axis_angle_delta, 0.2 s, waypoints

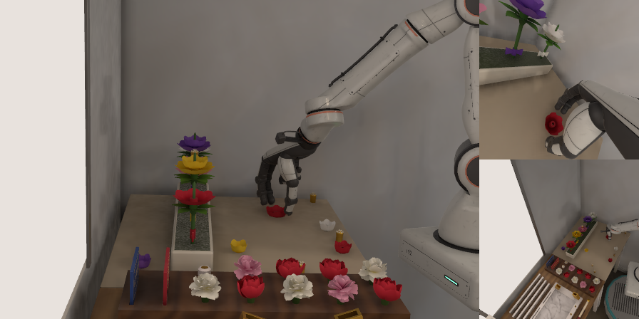R 403 -340 40, -1 0 -100, 24 -97 0, 69, tips 21 21 177, 33 111 178, 9 112 178, -14 57 94, -30 56 84. Base. Camera 1030 1157 553, -32 -92 -24, -95 31 5

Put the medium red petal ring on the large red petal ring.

position: 0.0 0.0 -0.7; rotation: -0.73 -0.68 -0.02 0.1; gripper: 6.9; thumb: 0.0 -0.1 0.0; ring: 0.0 0.0 -0.1; little: 0.0 0.0 0.0
base: 0.0 0.0 0.0
